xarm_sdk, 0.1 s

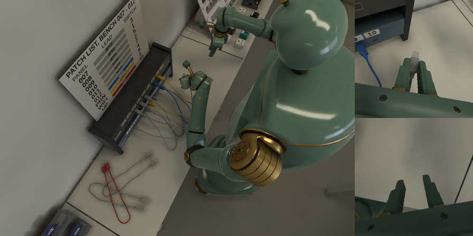R 376 -298 156, 16 8 -98, 42 -91 0, 33. L 423 -110 135, 55 -44 -71, -63 -78 0, 14. Base. Camera 165 437 998, 21 -35 -91, -88 -47 -2
right.set_servo_cartesian([376.0, -298.4, 156.1, -179.8, -10.0, 24.8])
right.set_gripper_position(252)
left.set_servo_cartesian([422.5, -110.5, 134.9, -179.7, -44.6, -39.2])
left.set_gripper_position(106)
base.move(0.0, 0.0, 0.0)

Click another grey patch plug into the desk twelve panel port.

right.set_servo_cartesian([376.1, -298.4, 156.1, -179.8, -10.0, 24.8])
left.set_servo_cartesian([435.0, -70.5, 164.5, -179.7, -44.5, -29.2])
left.set_gripper_position(0)
